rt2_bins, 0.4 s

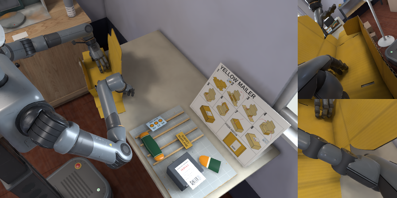R 489 -49 899, -23 -10 -97, 89 38 -25, 90, tips 123 0 31, 29 107 123, 6 107 125, -18 107 121. L 569 271 867, 2 -2 -100, 12 99 -2, 96, tips 17 13 122, 29 -106 123, 6 -107 125, -18 -107 121. Base. Camera 21 -731 2019, 41 42 -81, 71 -70 0

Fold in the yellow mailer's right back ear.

0 97 165 129 128 131 86 17 128 128 128 128 127 128 128 128 128 128 128 128 128 128 128 128 128 128 0 128 128 128 128 128 128 128 128 128 128 128 128 128 128 128
